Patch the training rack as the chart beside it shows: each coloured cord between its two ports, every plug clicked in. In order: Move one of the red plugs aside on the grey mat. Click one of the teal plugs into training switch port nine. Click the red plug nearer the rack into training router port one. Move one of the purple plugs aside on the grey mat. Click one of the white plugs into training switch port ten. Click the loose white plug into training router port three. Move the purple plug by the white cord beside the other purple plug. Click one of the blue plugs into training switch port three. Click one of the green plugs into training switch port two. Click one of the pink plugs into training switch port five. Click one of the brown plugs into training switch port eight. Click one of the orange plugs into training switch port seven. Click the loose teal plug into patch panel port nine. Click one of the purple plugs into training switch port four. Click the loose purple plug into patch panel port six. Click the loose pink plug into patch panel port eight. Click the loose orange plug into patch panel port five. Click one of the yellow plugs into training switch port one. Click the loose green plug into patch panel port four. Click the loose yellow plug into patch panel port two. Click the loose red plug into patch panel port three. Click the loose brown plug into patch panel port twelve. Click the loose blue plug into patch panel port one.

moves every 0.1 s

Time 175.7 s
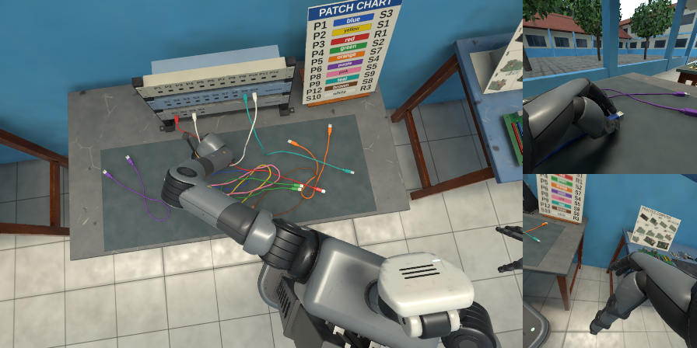C578 R688747243470595504519502598096t517487622i529606623m506607625r482607621e653715143 L420800307433574494522528593011t519468624i525441625m506440625r487460566e454702282

Lt498497500i499505500m500505500
L498504499t498495500i499506500m500505500
Lt498498500i500503500m500501500
Lt499492497i500503498m500502498r500500499
Lt500486495i500505497m500506497r500500497
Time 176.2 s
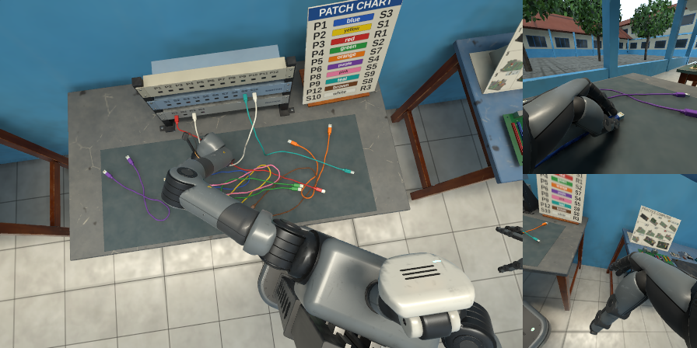C578 R688747243470595504519502598096t517487622i529606623m506607625r482607621e653715143 L420800307432573493521529593006t518466624i524444625m506442624r487460566e454702282

Lt501482493i499508496m500508496
L499504499500500499500t501484494i499509496r500500497
Lt501485495r500500497
L499502500i499510496r500500497
L499494500r500500497
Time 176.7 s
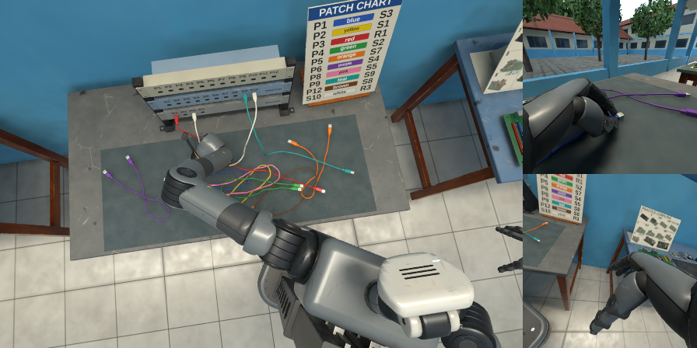C578 R688747244470595504519502598096t517487622i529606623m506607625r482607621e653715143 L420800306433574493521529593005t518464623i524444625m506442624r487460561e454702282

L499483499500501500500
L499469499500507500500t501489496i500505498r500499497
L501460499500514500500t500491497i500500501m500508497
L503456500501520501500t500490497
L506457503500524501500r500499499
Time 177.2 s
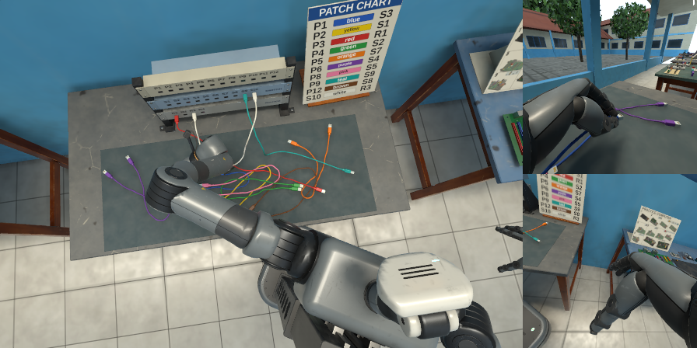C578 R688747244470595504519502598096t517487622i529606623m506607625r482607621e653715143 L420781307433574509543528586002t519463623i524449624m506441625r487459557e452684278

L512462510500525501500t500488496i500501499m500509496
L517466517500525501500t500490497m500508496r500499499
L521470521500524500500t500489496m500509496r500499499
L522472523500524500500t500487495i500503498m500510495
L523473524500525501500t500489496i500502499m500509496
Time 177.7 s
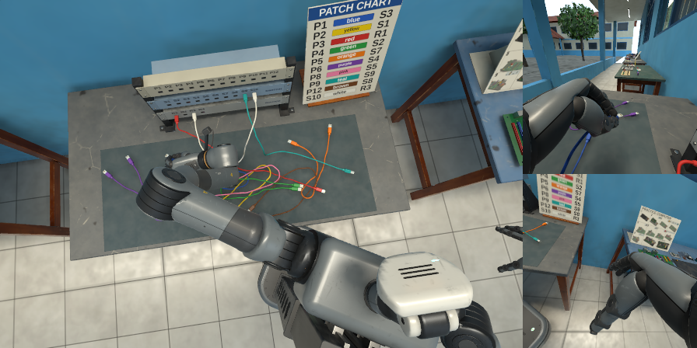C578 R688747244470595504519502598096t517487622i529606623m506607625r482607621e653715143 L431764318444574539577528558002t519463623i524448623m506441625r486457556e455664273

L523474524500525501500t500487495i500503499m500510495
L522475524501524500500
L521476527501525500500
L519479531500525500500
L516484535500525500500
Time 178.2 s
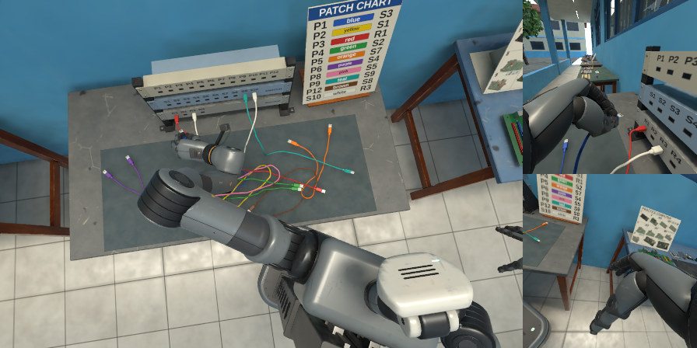C578 R688747243470595504519502598096t517487622i529606623m506607625r482607621e653715143 L443751334468573560595528517002t519463623i524448623m506442625r486457556e462650269

L509493538501524500500
L503501539501523500500
L499506534500516500500e493511502
L497507526500508499500
L497506517
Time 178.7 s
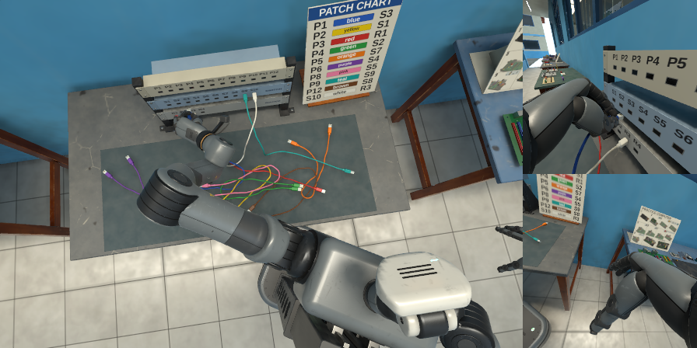C578 R688747244470595504519502598096t517487622i529606623m506607625r482607621e653715143 L445753352487573567596527489002t519463623i524448623m506442625r486457556e461653269

L498503509
Lt500489496i500501499
Lt499492497i500499500m500508496
hold
hold
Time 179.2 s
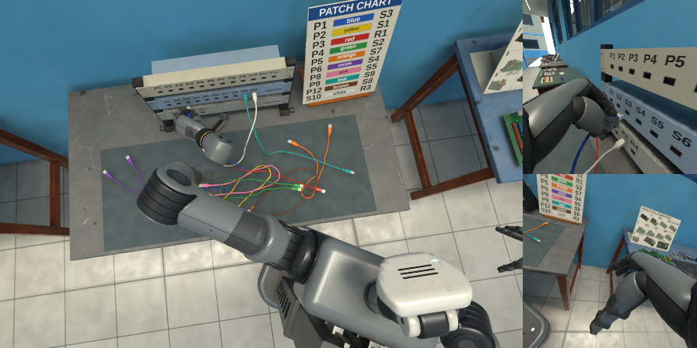C578 R688747244470595504519502598096t517487622i529606623m506607625r482607621e653715143 L444753353487573567596527490003t519464623i524447623m506442624r486457556e460654270

Li500501500
hold
L500500500500500501500
L500500501502501504500
L500501503504503508500
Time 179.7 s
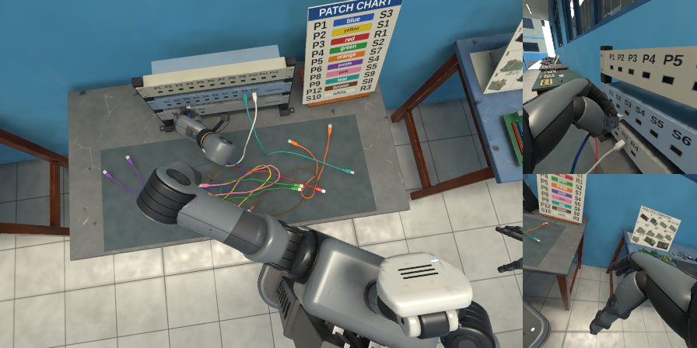C578 R688747243470595504519502598096t517487622i529606623m506607625r482607621e653715143 L444753353485571569594531489003t519464623i524447623m506442624r486457556e460655270

L500501504506504511500
L500501504506504511500
L501501503505503508500
L501501502504501505500
hold
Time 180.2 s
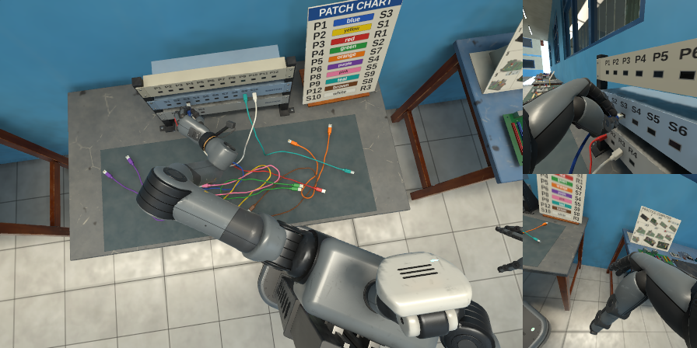C578 R688747244470595504519502598096t517487622i529606623m506607625r482607621e653715143 L444754355478562575588546488003t519464623i524447623m506442624r486457556e456663273

hold
hold
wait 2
L500500501500501500500
L500500502
L500500502500500501500
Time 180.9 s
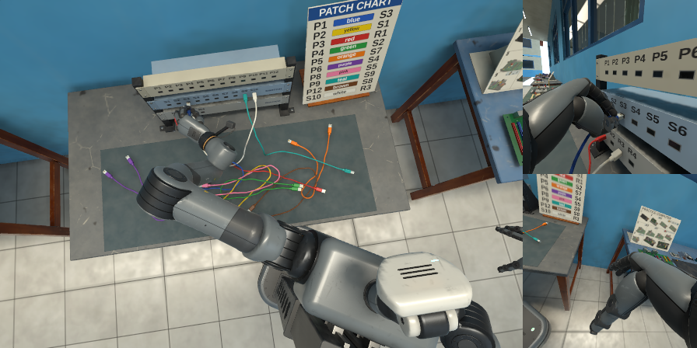C578 R688747244470595504519502598096t517487622i529606623m506607625r482607621e653715143 L444754356479562576588546487003t519464623i524447623m506442624r486457556e456664273

L500500503
L500500504
L500499504
L499499505
L499500506
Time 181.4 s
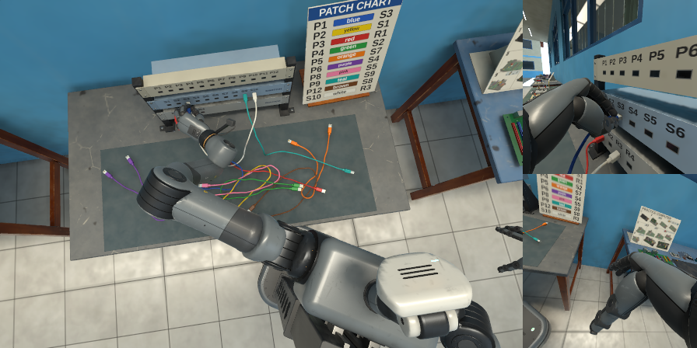C578 R688747243470595504519502598096t517487622i529606623m506607625r482607621e653715143 L444754358478562575588546487003t519464623i524448623m506442624r486457556e455665273

L499501506t499490497m500508496
R500500501 L499501507t499488496m500509496
Lt499486496i500501500
L499501505t500485495i500502499m500510495
hold
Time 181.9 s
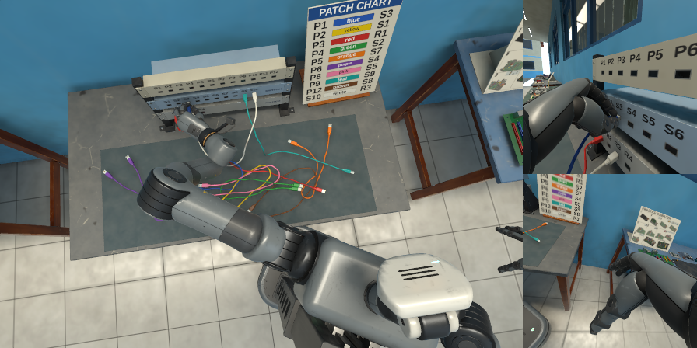C578 R688747243470595504519502598096t517487622i529606623m506607625r482607621e653715143 L444754359478562575588546487002t518464623i524448623m506443623r486457556e455666273

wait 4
Lt500491497i500501500m500506497
Lt500499500i500501500m500501500
Lt500501500i500499500m500499500
Lt500501500i500498500m500499500
Lt500501500i500497500m500498500
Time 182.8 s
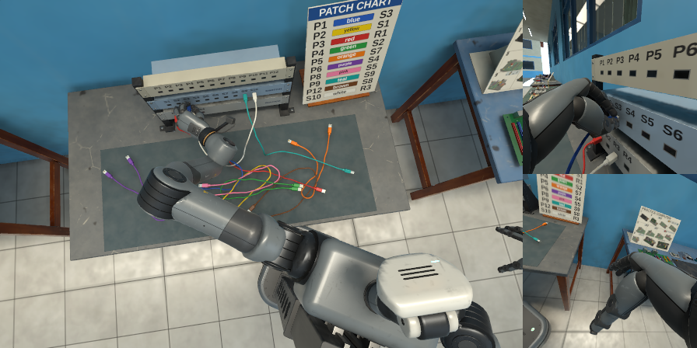C578 R688747243470595504519502598096t517487622i529606623m506607625r482607621e653715143 L444754360478562576588546487006t518466623i524447623m506441624r486457556e455666274

Lt500502500i500496500m500498500
Lt499505500i501491501m500495500r500501503
Lt499505500i501491501m500494500r500502506
L500500499t499503500i501493501m500496501r500502507
Li501494501m500499501r500501506
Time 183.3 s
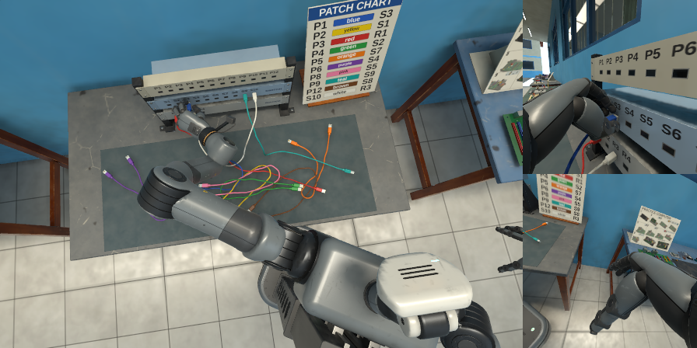C578 R688747243470595504519502598096t517487622i529606623m506607625r482607621e653715143 L444754360478562576588546487017t518471623i525440623m506435624r487459560e455666274

Li500494501r500501504
Lr500500503
L500500500i500495501
L499499499i500495502
L499500497503500498500
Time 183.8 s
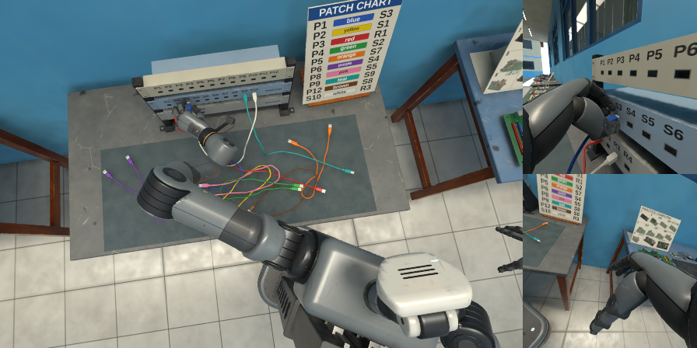C578 R688747244470595504519502598096t517487622i529606623m506607625r482607621e653715143 L444754359478561576588546488021t517471623i525434625m506435625r487459566e455666274

L499503492511498492500
L499506488517497487500i500500499
L499508487519497485500i500503499
L499507489517497487500
L500504494511497492500i500502500
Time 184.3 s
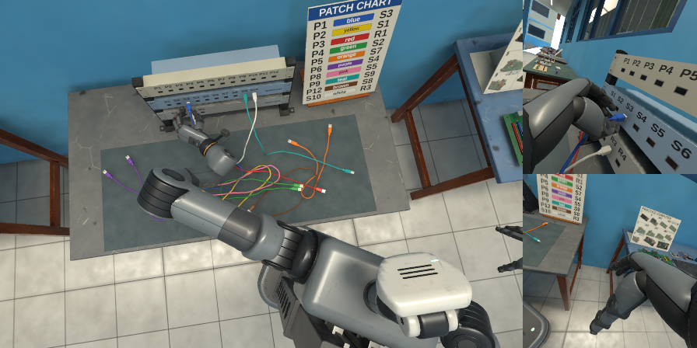C578 R688747244470595504519502598096t517487622i529606623m506607625r482607621e653715143 L444756354485543589596529503021t517471623i525434625m506435625r487459566e454670274

L500501498505498497500
hold
hold
L500500499
Lt499499500i500503500m500502500
L500500499t499496500i499505500m500505500
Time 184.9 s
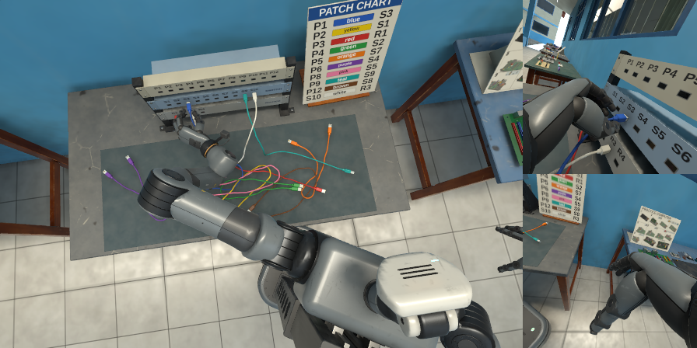C578 R688747244470595504519502598096t517487622i529606623m506607625r482607621e653715143 L444756354484539591596526506019t517471623i525435625m506435625r487459566e453671274

L501500498t500496500i499506500m500505500
Lt500496500i499506500m500505500
Lt500496500i499506500m500505500
Lt500496500i499506500m500505500
Lt500496500i499506500m500505500
